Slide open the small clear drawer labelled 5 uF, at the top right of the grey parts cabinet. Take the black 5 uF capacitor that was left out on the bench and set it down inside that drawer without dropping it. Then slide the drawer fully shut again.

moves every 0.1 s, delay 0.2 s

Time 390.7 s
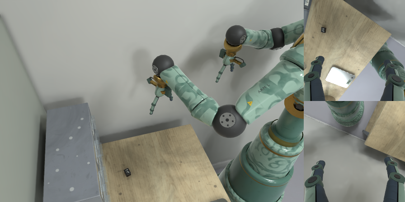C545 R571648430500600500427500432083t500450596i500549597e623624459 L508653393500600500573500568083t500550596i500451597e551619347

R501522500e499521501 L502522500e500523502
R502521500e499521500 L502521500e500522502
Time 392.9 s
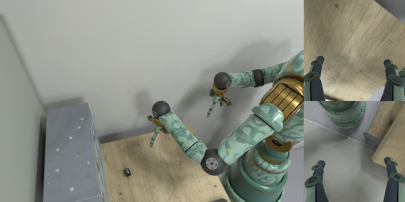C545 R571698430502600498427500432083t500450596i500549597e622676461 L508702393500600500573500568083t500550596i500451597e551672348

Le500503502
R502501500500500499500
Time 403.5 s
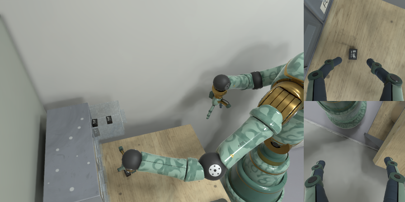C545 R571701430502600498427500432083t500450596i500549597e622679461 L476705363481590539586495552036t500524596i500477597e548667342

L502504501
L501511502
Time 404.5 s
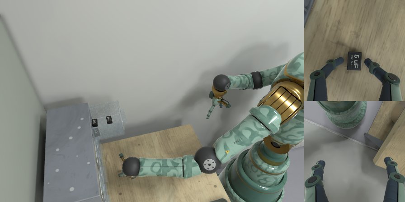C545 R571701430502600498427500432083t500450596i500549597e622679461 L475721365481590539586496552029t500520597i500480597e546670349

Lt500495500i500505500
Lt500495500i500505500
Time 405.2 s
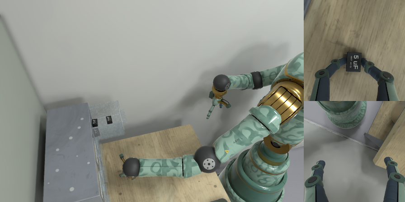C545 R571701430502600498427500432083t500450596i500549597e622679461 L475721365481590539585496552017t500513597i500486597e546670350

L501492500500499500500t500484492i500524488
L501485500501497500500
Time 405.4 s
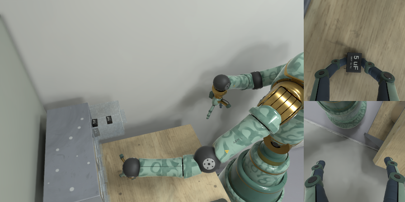C545 R571701430502600498427500432083t500450596i500549597e622679461 L475721365481590539585496552015t500512596i500487596e546670350

L503475500501495500500
L503465500500492500500
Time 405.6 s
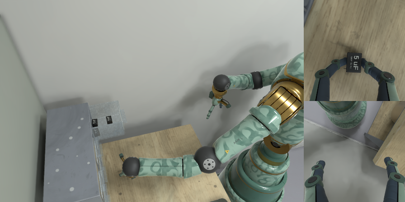C545 R571701430502600498427500432083t500450596i500549597e622679461 L475720365481590539585496553015t500512596i500487596e546670349

L503456500500488500500
L503452499501485500500
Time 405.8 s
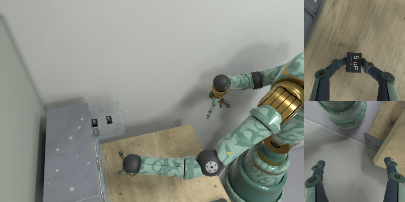C545 R571701430502600498427500432083t500450596i500549597e622679461 L475714365479590538582495556015t500512596i500487596e547670347

L503450499501482499500
L503450500501481499500
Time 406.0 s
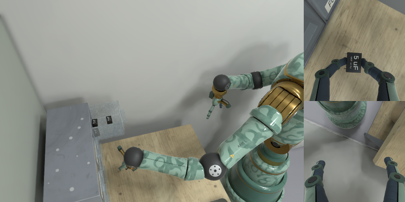C545 R571701430502600498427500432083t500450596i500549597e622679461 L475704365475590536576495564015t500512596i500487596e549669343

L503450500501481500500e496487491
L503450499501481500500
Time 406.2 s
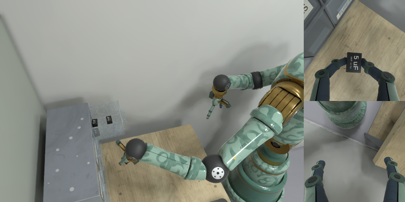C545 R571701430502600498427500432083t500450596i500549597e622679461 L476693365471590533567494574015t500512596i500487596e549668340

L503450499501481499500
L502451500501481499500
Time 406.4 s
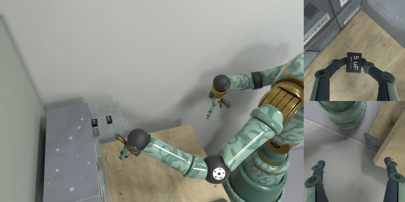C545 R571701430502600498427500432083t500450596i500549597e622679461 L476683365467590529556494583015t500512596i500487596e549665338

L501452502501481500500
L499454505501481500500
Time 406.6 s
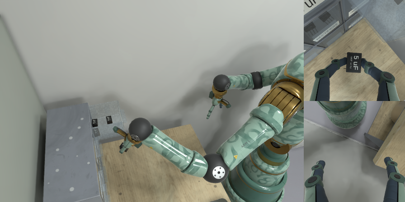C545 R571701430502600498427500432083t500450596i500549597e621679461 L476672365464590525544493590015t500512596i500487596e547662337

L492460513501481500500
L485467520501481500500
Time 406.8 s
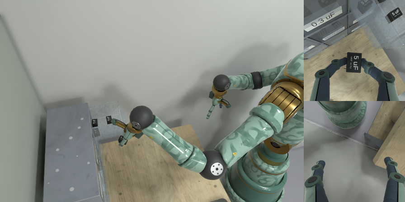C545 R571701430502600498427500432083t500450596i500549597e621679461 L476662365460590520530492595015t500512596i500487596e545657338

L480480525501484500500
L476491530501488500500e480485538
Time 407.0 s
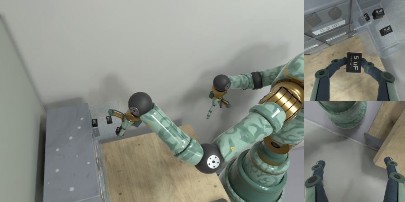C545 R571701430502600498427500432083t500450596i500549597e621679461 L473654369458590515517492598015t500512596i500487596e541651339

L474498534501491500500e482489545
L475501533500493500500
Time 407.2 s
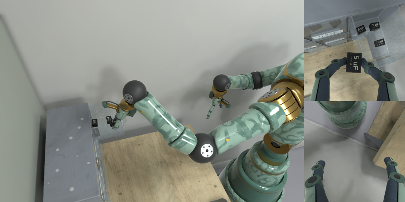C545 R571701430502600498427500432083t500450596i500549597e621679461 L468651374457590511505491599015t500512596i500487596e537646344

L480502528500495500500
L488502519500497501500
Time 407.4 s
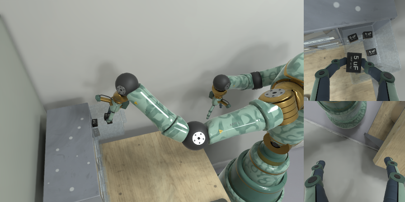C545 R571701430502600498427500432083t500450596i500549597e621679461 L462652381457590508499490600015t500512596i500487596e533643353

L495501510500498501500
hold
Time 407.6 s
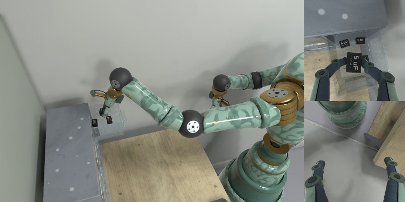C545 R571701430502600498427500432083t500450596i500549597e621679461 L457652387457590507495490599015t500512596i500487596e530641362

hold
L502499500
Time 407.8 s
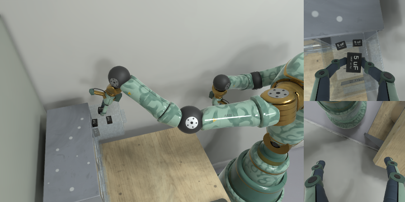C545 R571701430502600498427500432083t500450596i500549597e621680461 L456653388456590506494491599015t500512596i500487596e530640366

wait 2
L502503500
L501508500
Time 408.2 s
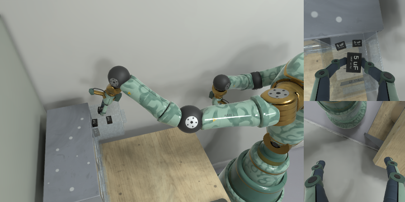C545 R571701430502600498427500432083t500450596i500549597e621680461 L456653388456590506494491599015t500512596i500487596e530640366

L500513500
L500516500
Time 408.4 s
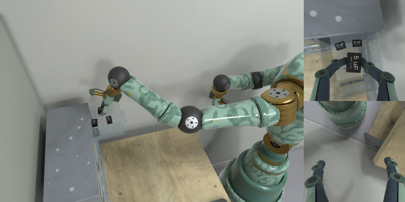C545 R571701430502600498427500432083t500450596i500549597e621679461 L456654388456590506494490599015t500512596i500487596e530640366

L500517500
L501516500
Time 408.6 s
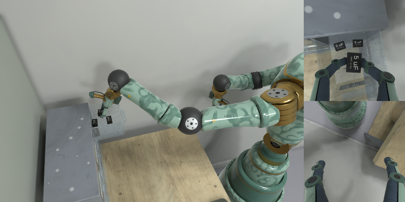C545 R571701430502600498427500432083t500450596i500549597e621679461 L455657388456590506494490599015t500512596i500487596e530641366

L501516500
L500517500
